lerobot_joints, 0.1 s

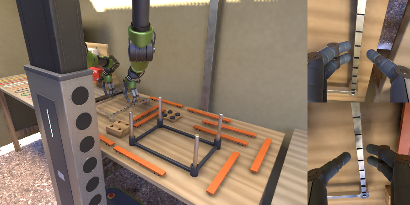R joints -45 15 57 37 -47 116, 405 154 77, 0 0 -100, -1 -100 0, 27, tips 0 -22 145, 12 21 147, -12 21 147. L joints 17 -5 81 -41 -68 -93, 406 375 76, 0 0 -100, 0 100 0, 26, tips 0 22 146, 12 -21 147, -12 -21 147. Torso joints 816. Base. Camera -445 -705 557, 72 57 -38, 62 -79 -1
{"right_j1.pos": -45.2, "right_j2.pos": 14.5, "right_j3.pos": 57.2, "right_j4.pos": 36.6, "right_j5.pos": -47.3, "right_j6.pos": 116.1, "right_grip.pos": 21, "right_thumb_x.pos": 0.0, "right_thumb_y.pos": -22.4, "right_thumb_z.pos": 145.4, "right_index_x.pos": 11.5, "right_index_y.pos": 21.0, "right_index_z.pos": 146.7, "right_middle_x.pos": -11.5, "right_middle_y.pos": 21.4, "right_middle_z.pos": 146.8, "left_j1.pos": 16.7, "left_j2.pos": -4.9, "left_j3.pos": 80.5, "left_j4.pos": -40.8, "left_j5.pos": -67.6, "left_j6.pos": -93.2, "left_grip.pos": 21, "left_thumb_x.pos": 0.0, "left_thumb_y.pos": 22.1, "left_thumb_z.pos": 145.7, "left_index_x.pos": 11.5, "left_index_y.pos": -21.4, "left_index_z.pos": 146.6, "left_middle_x.pos": -11.5, "left_middle_y.pos": -21.0, "left_middle_z.pos": 146.8, "t1.pos": 815.8, "forward.pos": 0.0, "left.pos": 0.0, "turn_left.pos": 0.0}

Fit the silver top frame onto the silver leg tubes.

{"right_j1.pos": -45.1, "right_j2.pos": 15.3, "right_j3.pos": 54.6, "right_j4.pos": 37.8, "right_j5.pos": -45.8, "right_j6.pos": 114.4, "right_grip.pos": 21, "right_thumb_x.pos": 0.0, "right_thumb_y.pos": -21.6, "right_thumb_z.pos": 145.4, "right_index_x.pos": 11.5, "right_index_y.pos": 20.9, "right_index_z.pos": 146.7, "right_middle_x.pos": -11.5, "right_middle_y.pos": 21.5, "right_middle_z.pos": 146.8, "left_j1.pos": 16.6, "left_j2.pos": -4.7, "left_j3.pos": 79.5, "left_j4.pos": -41.0, "left_j5.pos": -67.1, "left_j6.pos": -92.6, "left_grip.pos": 21, "left_thumb_x.pos": 0.0, "left_thumb_y.pos": 21.5, "left_thumb_z.pos": 145.2, "left_index_x.pos": 11.5, "left_index_y.pos": -21.5, "left_index_z.pos": 146.7, "left_middle_x.pos": -11.5, "left_middle_y.pos": -20.9, "left_middle_z.pos": 147.0, "t1.pos": 815.8, "forward.pos": 0.1, "left.pos": -0.3, "turn_left.pos": 0.0}
